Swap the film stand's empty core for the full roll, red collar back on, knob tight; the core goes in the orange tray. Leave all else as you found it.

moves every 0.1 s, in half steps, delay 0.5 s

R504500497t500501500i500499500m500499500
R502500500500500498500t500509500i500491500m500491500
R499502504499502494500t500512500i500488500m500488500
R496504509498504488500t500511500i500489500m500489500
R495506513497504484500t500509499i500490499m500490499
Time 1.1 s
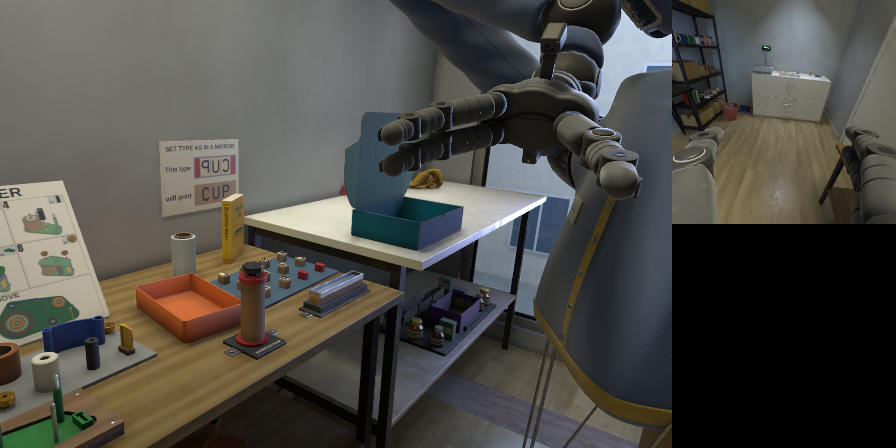C514 R534509347446528421417497556152t500408677i515590678m485590678e520430489

R492510520496506478500t500507500i500489500m500489500
R487512527496510472500t500506500i500489500m500489500
R486514529496512470500t500506500i500489500m500489500
R484514530494512469500t500507500i500489500m500489500
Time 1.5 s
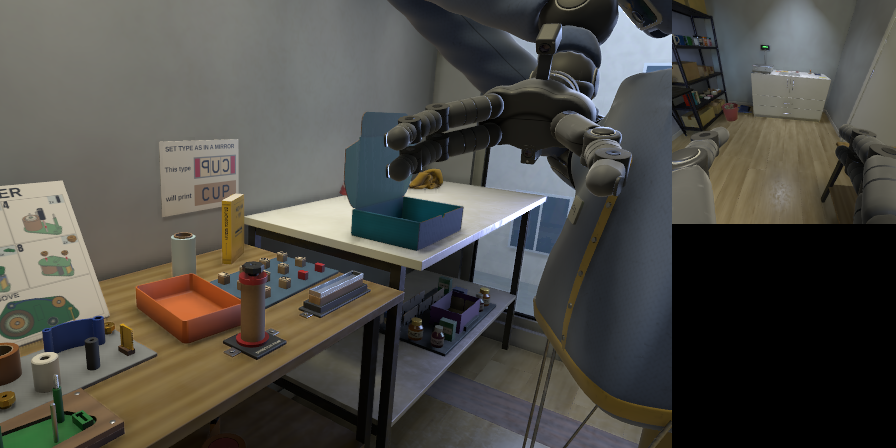C514 R533509348446529421418500557140t500418677i515580679m485580679e519430490

R484516530494512469500t500507500i500489500m500489500
R484514530496514468500t500508500i500489500m500489500e497518554
R486514529496514468500t500508500i500489500m500489500e502514551
R486514529496516470500t500509500i500488500m500488500e498518549
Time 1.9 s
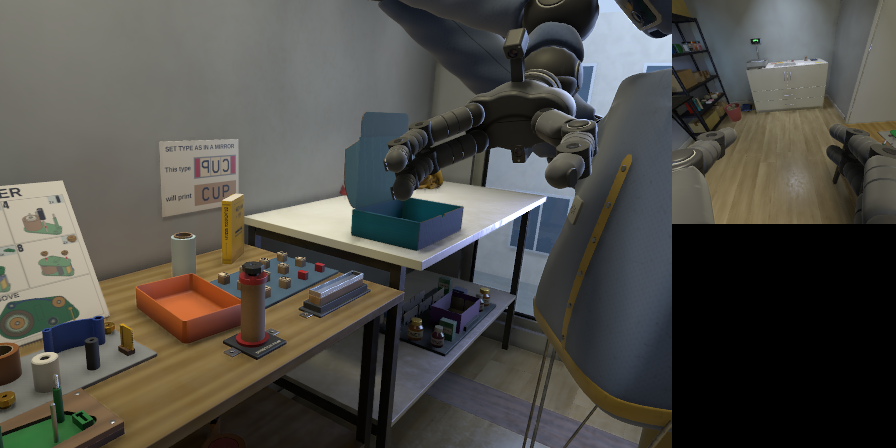C514 R530512353447536423423517561119t500427677i515568678m485568678e517433498

R484516532496516470500t500509500i500488500m500488500e497522547
R484516530496516470500t500509500i500489500m500489500
R484514532498518470500t500509500i500495500m500495500
R484514532498518470500t500510500i500496500m500496500
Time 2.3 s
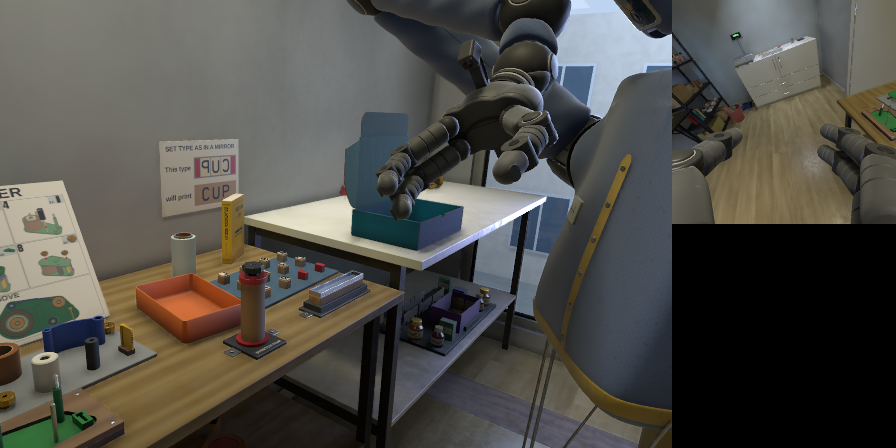C514 R526516361450545426436537567097t500435677i515555678m485555678e516438509

R484514530496518470500t500511500
R484514530496520472500t500500499
R484514530498520472500t500508498i500491498m500491498
R486514529498520472500t500504500i500499500m500499500
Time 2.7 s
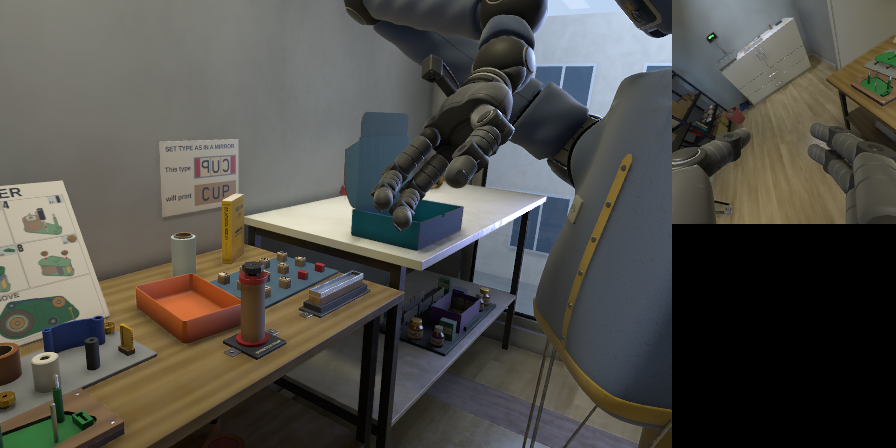C514 R522520368452554431455553572073t500446677i515542678m485542678e516441518

R484516530498522472500t500509499i500495499m500495499
R484516530499522474500t500516497i500491498m500491498
R484514530499522474500t500501500i500503500m500503500e508510531
R482514532499524474500t500497501i500505501m500505501
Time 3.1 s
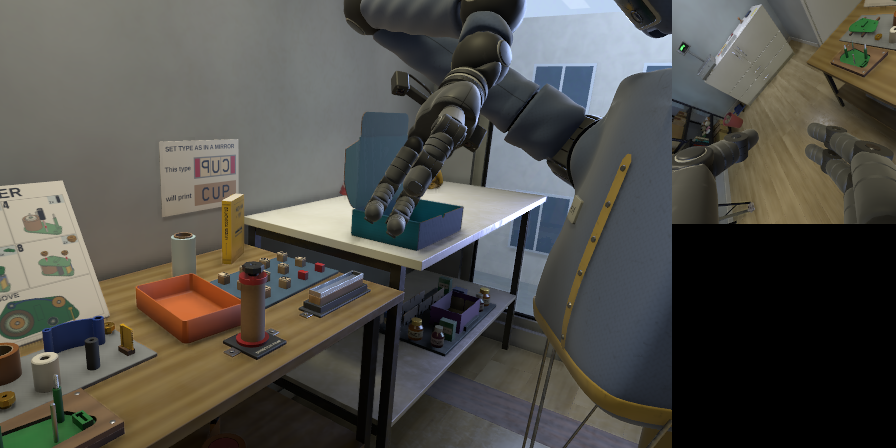C514 R518524376456562436479563575063t500454677i515539678m485539678e516445527

R484514532499524476500
R484516530499524476500
R484516530501526475500
R484514530502526477500
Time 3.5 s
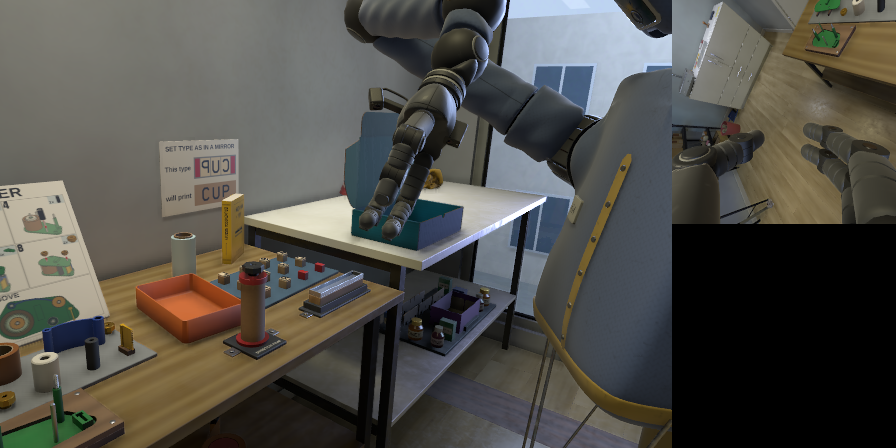C514 R514528383460570441506566575042t500467675i515531677m485531677e517448533

R484514530502526477500
R484516530502526477500
R484516530502526477500
R484514530502528479500
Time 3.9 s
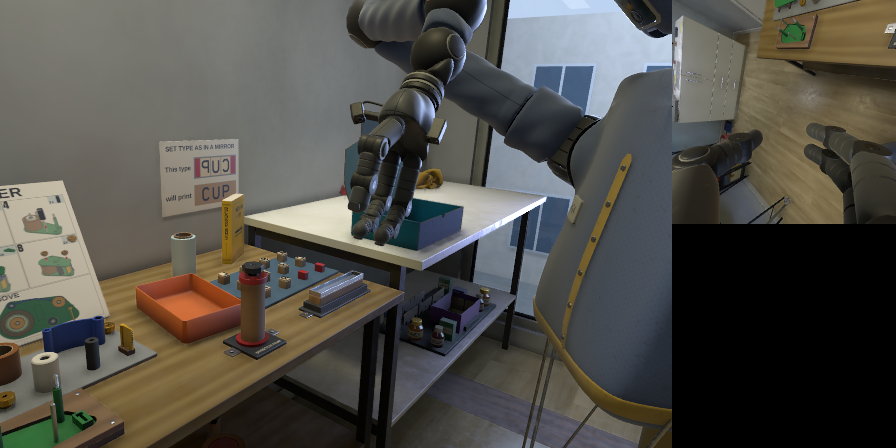C514 R510532391464577447532563570055t500461676i515538678m485538678e518450539

R482514530502528479500e507504515
R484514530502528479500e507504515
R484514530504528481500e502506512
R484516530504528481500
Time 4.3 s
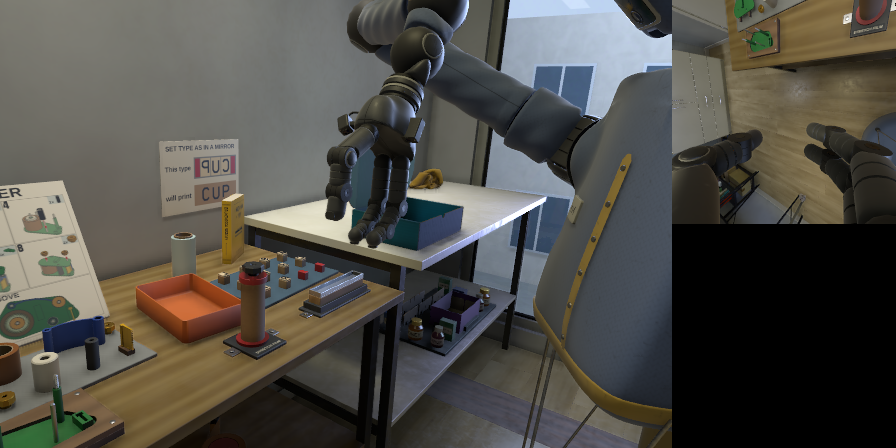C514 R506536398469583454556555562055t500460676i515538678m485538678e519453543

R482514530505530483500
R484514530505530483500
R484514530505530483500
R484516530505530485500
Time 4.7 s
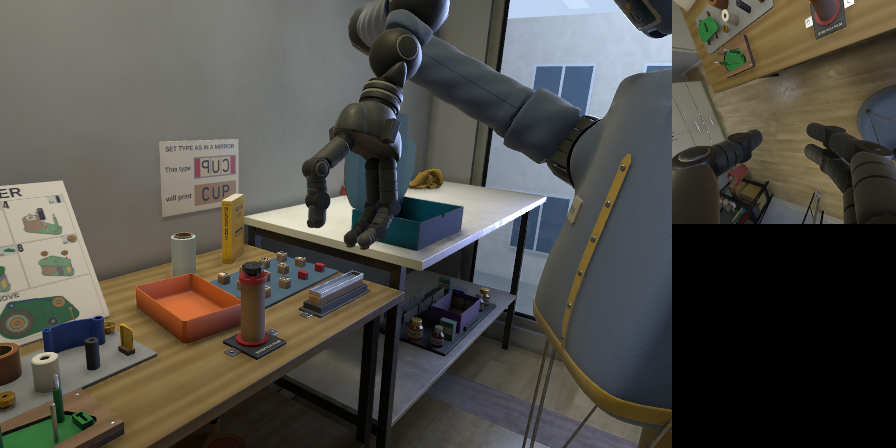C514 R502539406474588461577543547055t500460676i515538678m485538678e520454546

R484516530507530484500
R484514530507532484500
R484516530507532484500e504490499
R484516530507532486500e516470497
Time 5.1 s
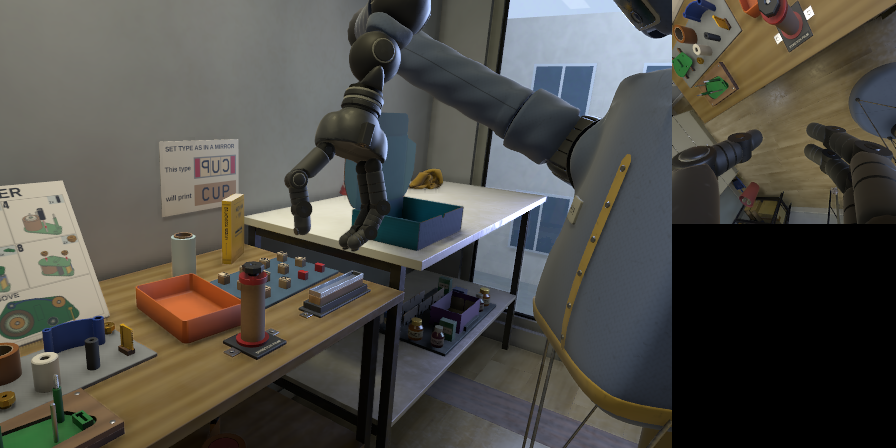C514 R498543413479593469591530529055t500460676i515538678m485538678e519455547

R484514530508530488500e513474495
R484514530508530488500e509480494
R485512526506526491500e513470491
R490508520507522493500e510474490
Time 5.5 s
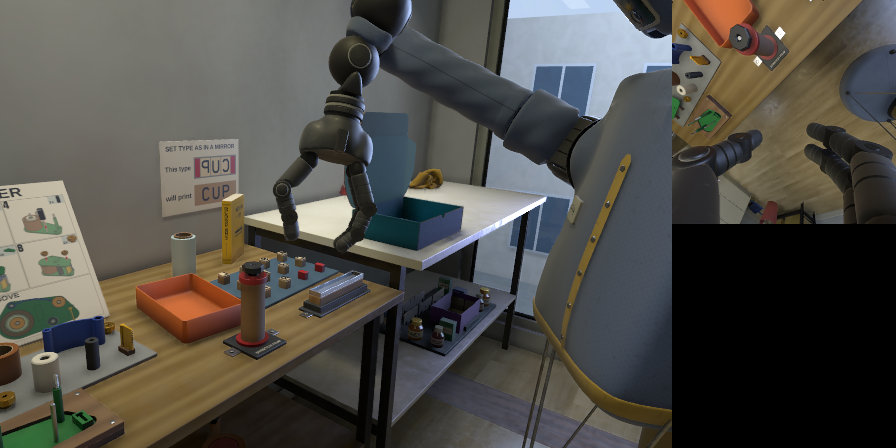C514 R494547421485596477598517507055t500460676i515538678m485538678e519457547

R493504514505516495500e503490493
R494504509503512495500
R497502507
R500500502502502500500
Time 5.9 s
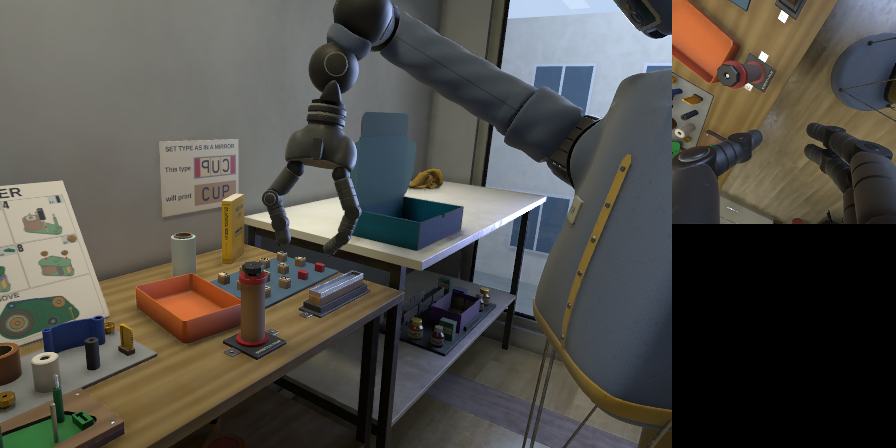C514 R490551428490598485599508485055t500460676i515538678m485538678e521451546

hold
hold
hold
hold
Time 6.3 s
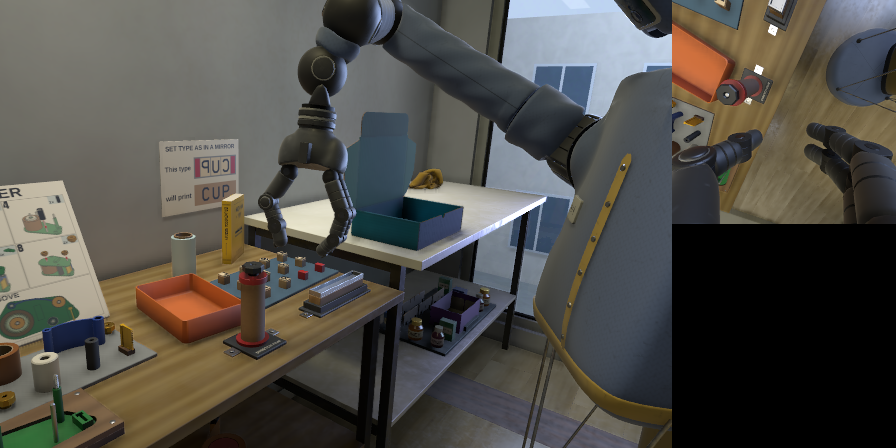C514 R489553432493599488596504474055t500460676i515538678m485538678e523448545

R502498498
R503496495
hold
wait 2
R496500503500502500500
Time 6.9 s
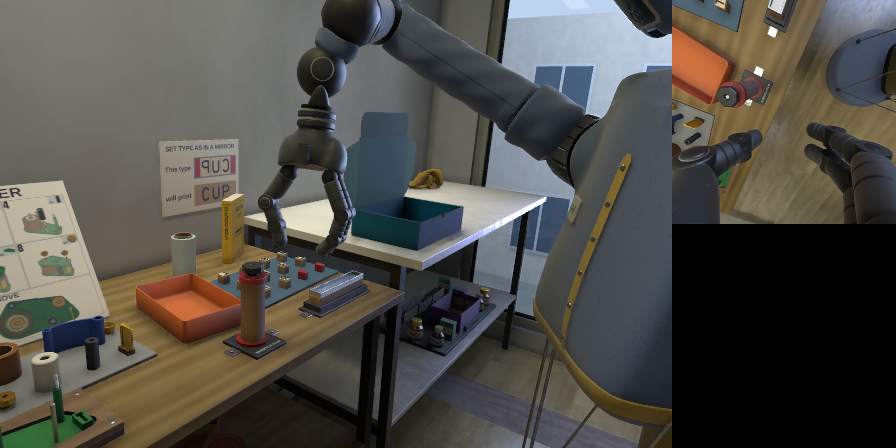C514 R489553432493599489596504473055t500460676i515538678m485538678e522448544

R489502508502506500500
R469504520504512497500
R451508532505518493500e505490495
R434512548509526492500e509474486
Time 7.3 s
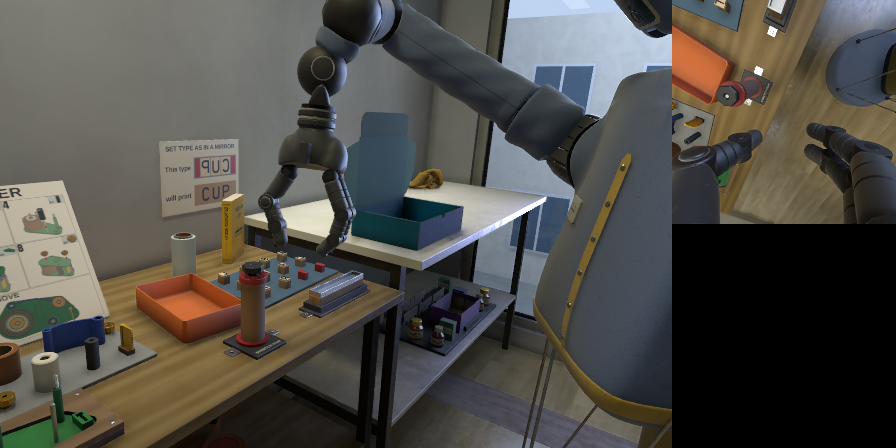C514 R489553432493599489596504473055t500460676i515538678m485538678e522447544

R425510554509530494500e501488485
R432510548509526494500e495494485
R443510542509522494500e501480473
R464504526506514499500e503480477
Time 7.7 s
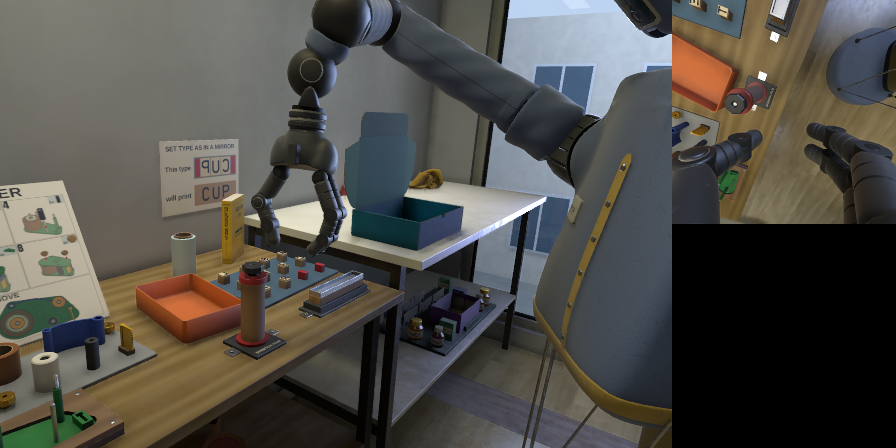C514 R484554435494599491594503467055t500460676i515538678m485538678e522448544

R484500511504508501500e500494490
hold
hold
R502498498
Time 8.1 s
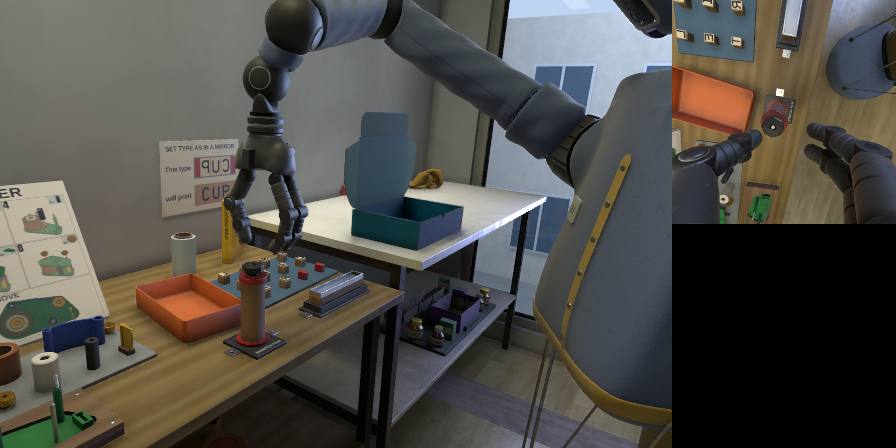C514 R468557447500600498586499449055t500460676i515538678m485538678e523445541

R502498498
hold
R504498497500498500500
R502500498500496500500
R501504496500490500500
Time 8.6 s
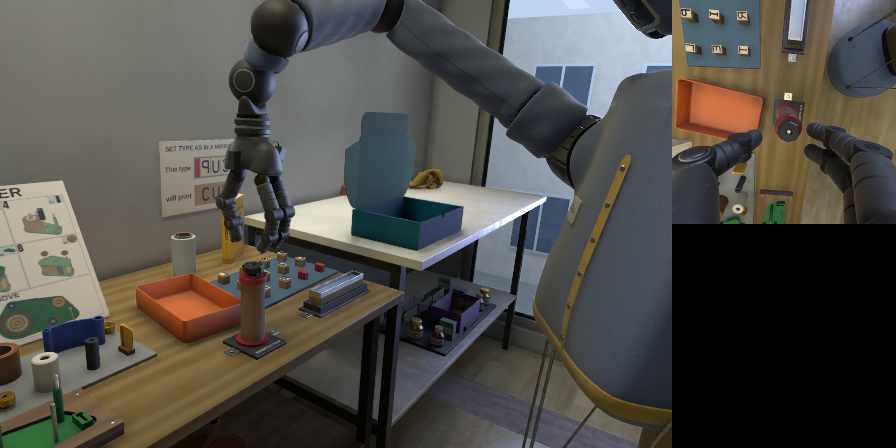C514 R465558450500600500583500444055t500460676i515538678m485538678e523442538

R503508493500484500500
R502512491500476500500
R502516491500468500500
R502518491500466500500
R503522493500470500500e492504491
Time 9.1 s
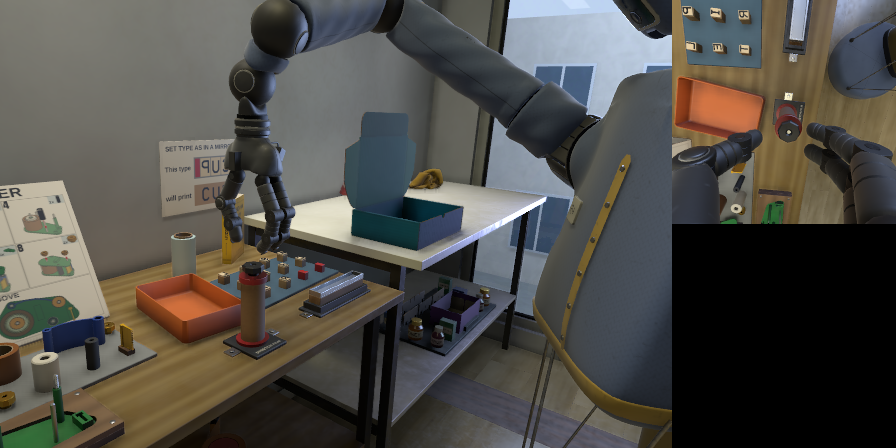C514 R465558450500600500584500446055t500460676i515538678m485538678e523442538

R501530494500480502500
R501532494500490502500t500504500i500496500m500496500
R502526498500496500500t500505500i500495500m500495500
R502512500i500495500m500495500
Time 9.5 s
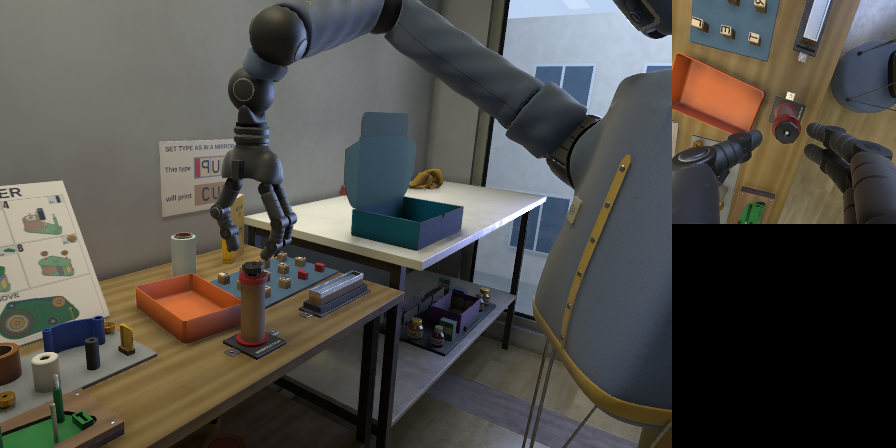C514 R465562448500600500594500465055t500460676i515538678m485538678e522442536

R502502498t500505500i500495500m500495500
Rt500505500i500495500m500495500
R502498498i500495500m500495500
Rt500505500i500495500m500495500
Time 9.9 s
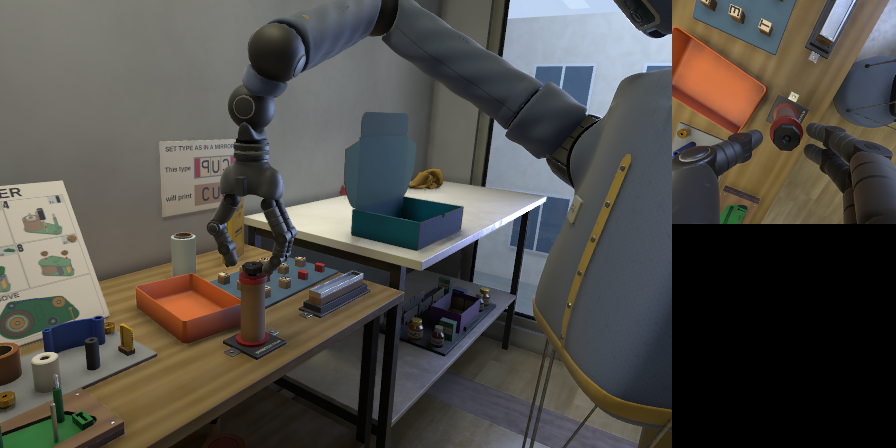C514 R465569447500600500597500477053t500462676i515537678m485537678e520444535

Rt500504500i500495500m500495500
Rt500504500i500495500m500495500
Rt500504500i500499500m500500499
R502498498t500504501m500501500
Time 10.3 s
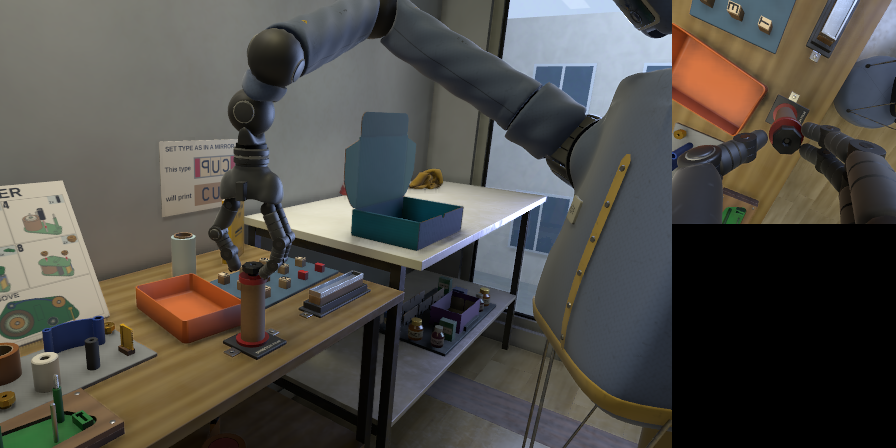C514 R465570447500600500597500478040t500468676i515531678m485531678e519445535

Rt500504500
Rt500506498i500493498m500493499
R502498498500482500500t500518492i500483494m500483495
R503498495500456500500t500528486i500474490m500475491
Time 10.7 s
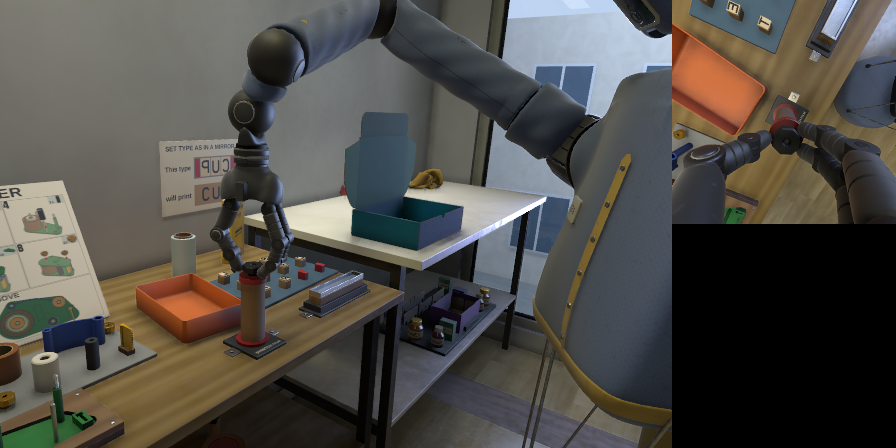C514 R465570447500600500597500478032t500473676i515527678m485528679e519445535

R503498495500432500500t500530485i500474490m500475490e507482486
R503496495500412500500
R503496495500402500500i500475491m500476491
R505496495500400500500e511472482
R505494495498400500500
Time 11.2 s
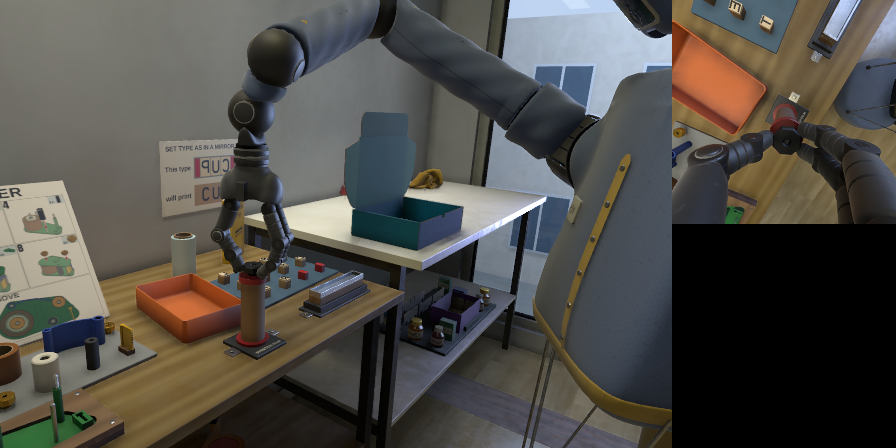C514 R465570447500600500599500483028t500476676i515526678m485527678e519445535

R505494495498402502500
R505494497500402502500e514472479
R505494497500400500500
R505494497500400500500e514472477
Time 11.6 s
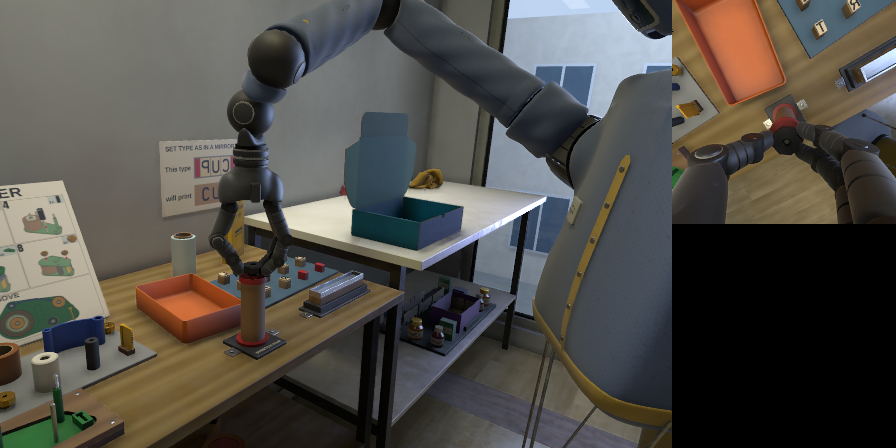C514 R465570447500600500590499543025t500477676i515524677m485525677e521441531

R506494499498402500500
R506494499498402500500
R506494499500400500500e515474474
R506494499500400500500
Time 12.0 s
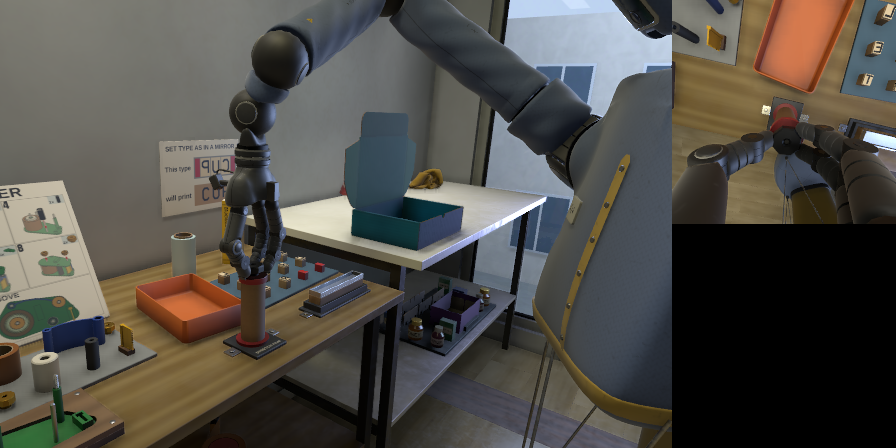C514 R465570446500600500535500594025t500477676i515524677m485525677e524434526

R504494501500408498500
R504494501500422498500e512480477
R504494501500446500500
R502494500500474500500
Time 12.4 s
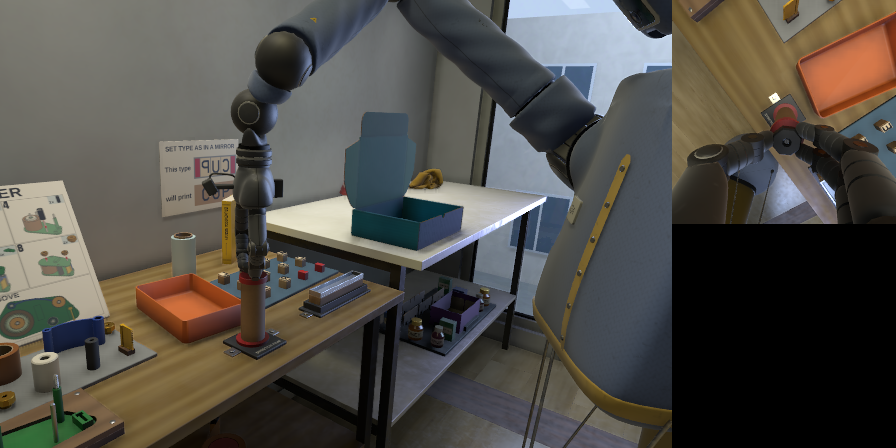C514 R466570446500600500461500592025t500477676i515524677m485525677e528427522

hold
hold
Rt500524489i500480493m500480493
R502494500500502500500t500510497i500492498m500492498
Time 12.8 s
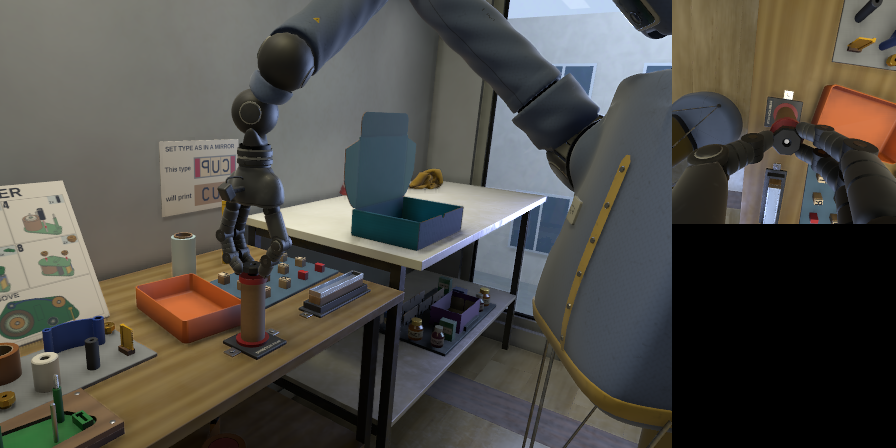C514 R467570447500600500411500546025t500477676i515524677m485525677e531421515

Rt500499500i500501500m500501500
R502494498500508500500t500498500i500502500m500502500
R502496498500528500500t500497500i500503500m500503500
R501496496500552500500t500497500i500504500m500503500e476534533
R501498496500576500500t500493500i500507500m500506500e457572570
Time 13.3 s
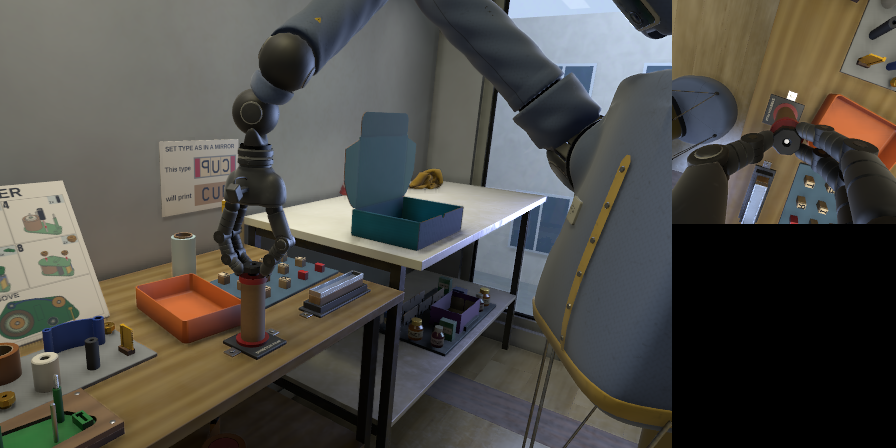C514 R467570447500600500406500535025t500477676i515524677m485525677e532420514

R500498498500592500500t500493500i500507500m500506500e456576566
R500500498500598500500i500506500m500504500
R501498494502600500500i500502500m500500499
R501498494502598500500i500499500m500498500
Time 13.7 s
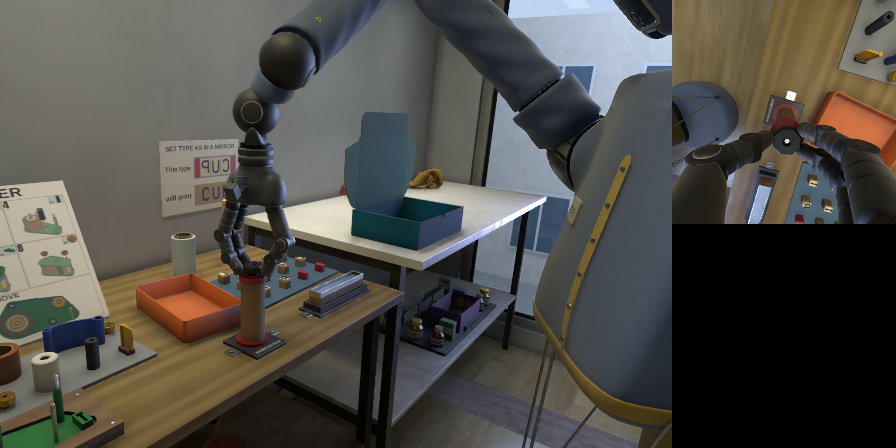C514 R467570446500600500410500543031t500474676i515527678m485528678e532421515

R498498498500598500500e485532517
R498498500500598500500
R498498498500598500500t500499500
R498498498502598500500e484530513
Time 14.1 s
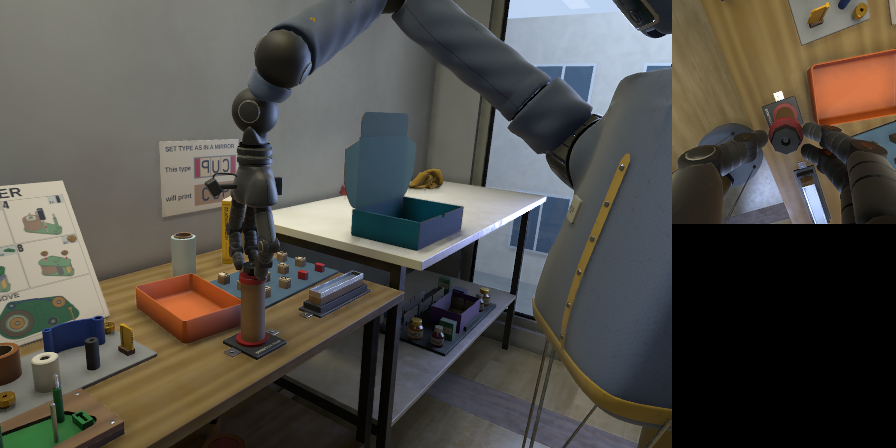C514 R466570447499600499456500590045t500467676i515534678m485534678e525434528

R500498500502596500500
R502498500500594500500e489528515
R500498500500592500500e492520510
R500498500502588500500e495510503
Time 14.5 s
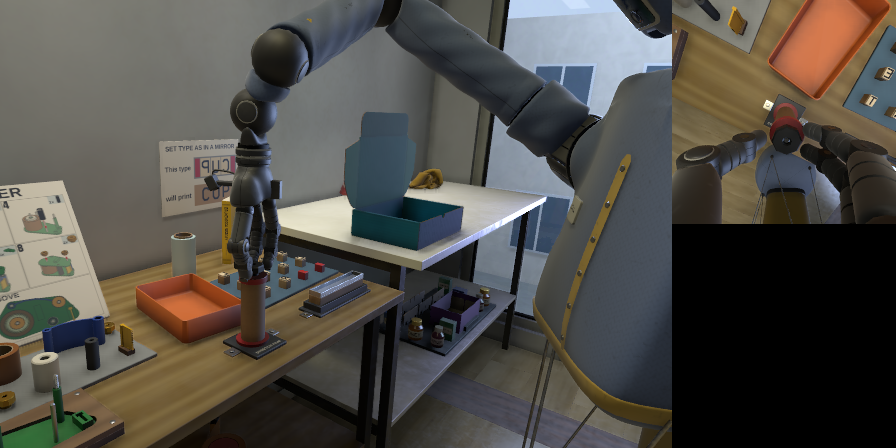C514 R466570446500600500529500596044t500466676i515533678m485533678e521440532

R502498500502588500500
R502498500500592500500e492524512
R502498502500594500500
R502496502500594500500
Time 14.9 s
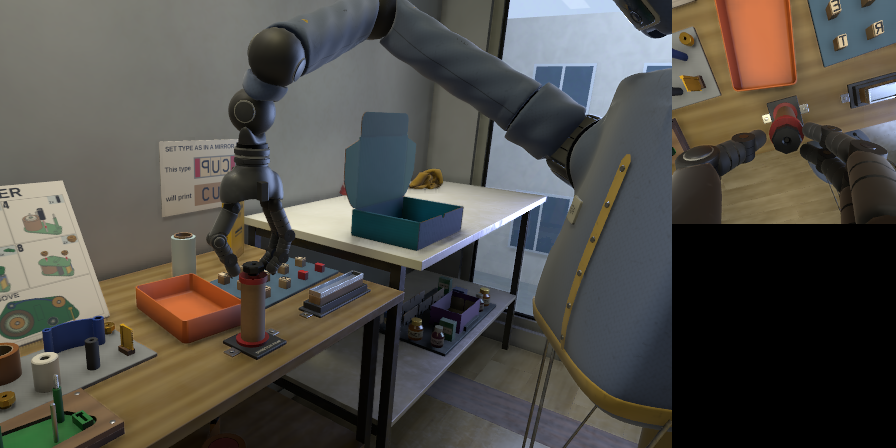C514 R465570447500600500586500550045t500466676i515533678m485533678e519447535

R502498502502594500500e490526512
R504498499502594500500
R504498497502594500500e489524508
R504498497500594500500
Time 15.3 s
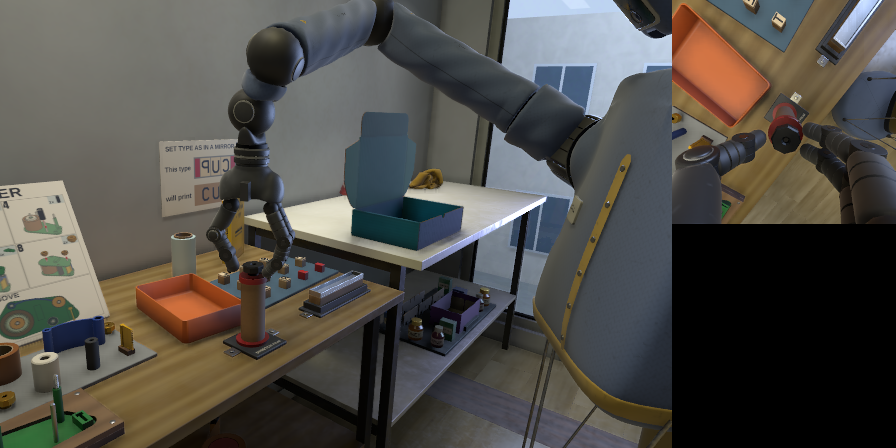C514 R465570447500600500599500483045t500466676i515533678m485533678e518450537

R504498499500594500500e492524512
R506498499500594500500
R506498499502594500500
R504498497502594500500e493522506
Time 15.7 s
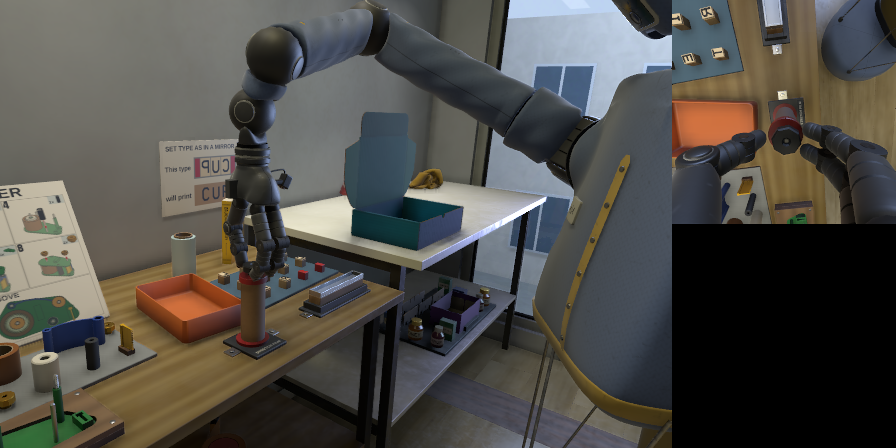C514 R465570448500600500562500422045t500466676i515533678m485533678e516455540

R503498495500592500500
R505498495500588500500e496510501
R504498497500582500500t500504500i500495500m500495500e505484495
R503496495500570500500e505484495
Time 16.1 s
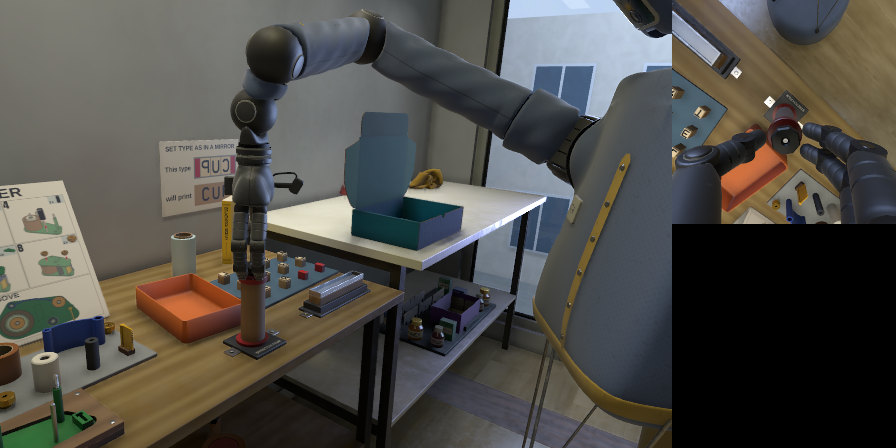C514 R466570448500600500495500400045t500466676i515533678m485533678e514460542

R504496497500550500500i500495500m500495500
R502498500500524500500t500504500i500495500m500495500
Rt500504501i500495500m500499500
Ri500495500
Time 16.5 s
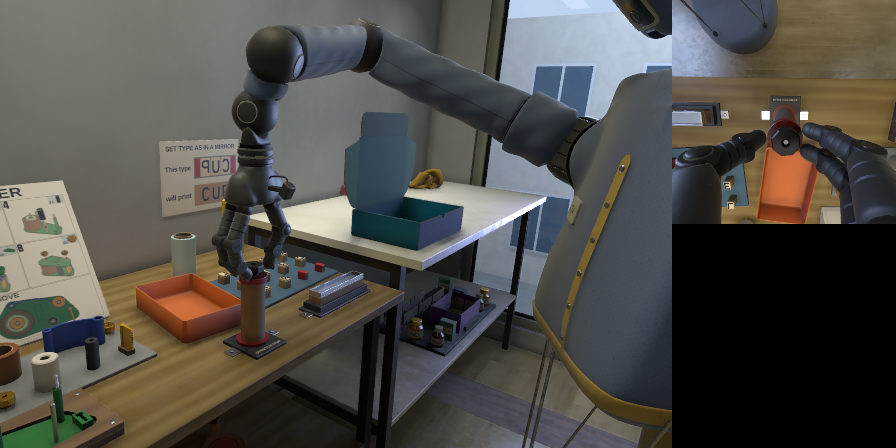C514 R466570448500600500431500427045t500465676i515533678m485533678e513463543

R504498497502488500500t500504500i500495500
R502498498500466500500t500506500i500500499
R502498500500444500500t500506500i500500499
R500498502500424500500t500505499i500495499m500495499e507482496
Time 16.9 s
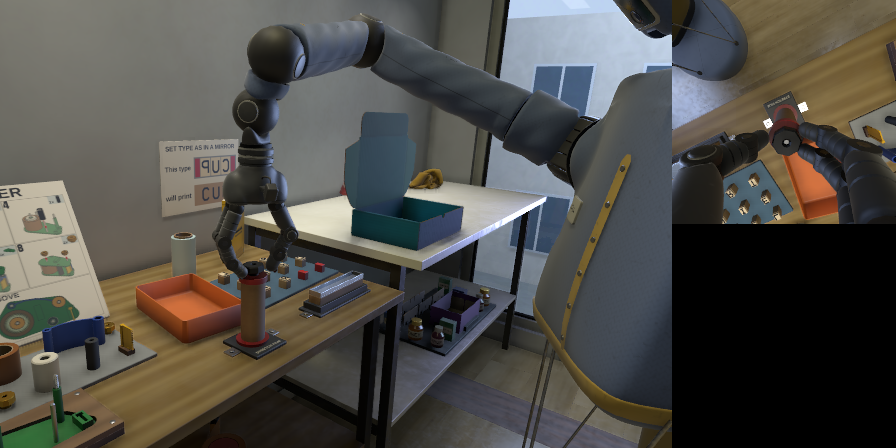C514 R467570447500600500409500459036t500470676i515528678m485529678e514461543

R498498500500410500500t500516493i500484495m500485495
R498498498500406502500t500526487i500475491m500476492
R498498498500404502500t500531484i500473489m500474490e507480494
R498496498500404500500i500474490m500475491
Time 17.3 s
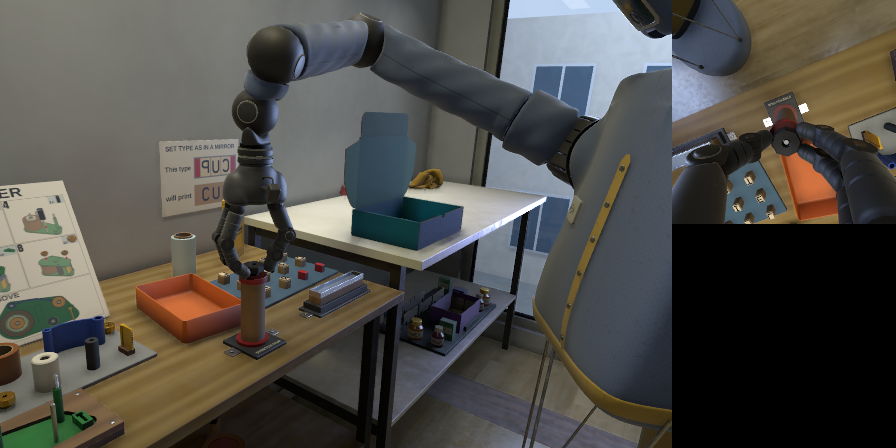C514 R467570447500600500415500448030t500474677i515525678m485529678e514461542

R495496497500406500500e506478491
R495494497498406500500
R497494495500404500500e508478488
R497494495500404502500
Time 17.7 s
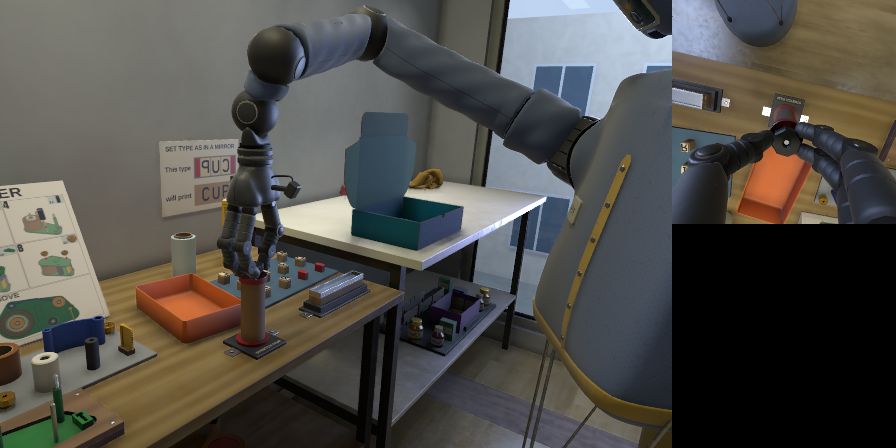C514 R466570448500600500463500407027t500476676i515523678m485527678e515457541

R496494493500404502500e509474484
R498494492500406500500e509474482
R498494492500406500500e507476484
R500494492498406500500e507478484
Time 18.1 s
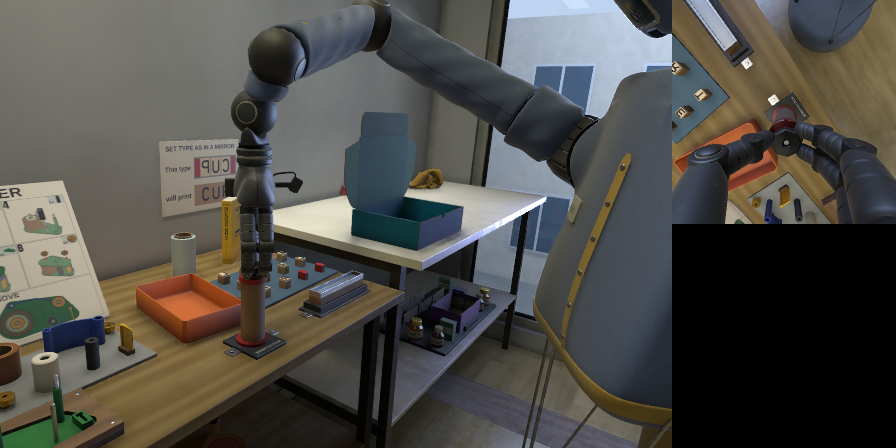C514 R466570448500600500535500406026t500476676i515523677m485526678e517452539

R502494489498406500500e509476484
R502494491498404502500e511476482
R504494491498402502500e511474482
R504494491500400500500e510474480
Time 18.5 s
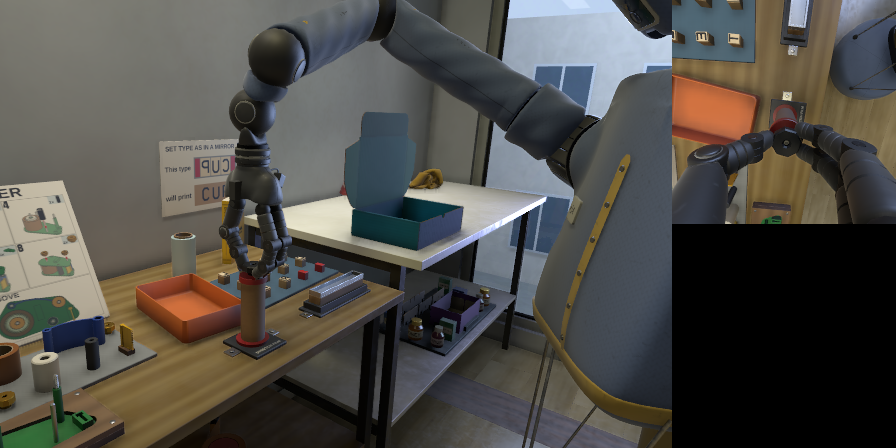C514 R465570448500600500588500453026t500476676i515523677m485526678e519446535

R506494491500400500500e510476478
R507494493498402500500e513476481
R507494493498400500500e513474481
R509494494500400500500e512474477
